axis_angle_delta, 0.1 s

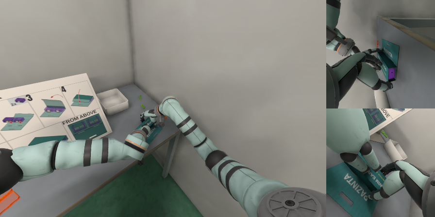R 591 -184 19, 5 4 -100, 78 62 6, 61, tips 12 2 105, 18 76 105, 3 76 105. L 541 -118 37, 67 24 -71, -40 91 -7, 54, tips 13 -6 104, 18 -73 105, 3 -72 105. Base. Head -25 31. Camera 184 -39 521, 65 -36 -67, -41 -91 9

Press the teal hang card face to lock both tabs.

right position: 0.0 0.0 0.5; gripper: 6.1; thumb: 0.0 0.0 0.0; index: 0.0 0.0 0.0; middle: 0.0 0.1 0.0
left position: 0.1 0.1 -0.7; rotation: 0.80 0.59 0.09 1.3; gripper: 5.3; thumb: 0.0 0.1 0.0; index: 0.6 0.2 0.0; middle: 0.0 0.0 0.1
base: 0.0 0.0 0.0
head: 0.1 0.0
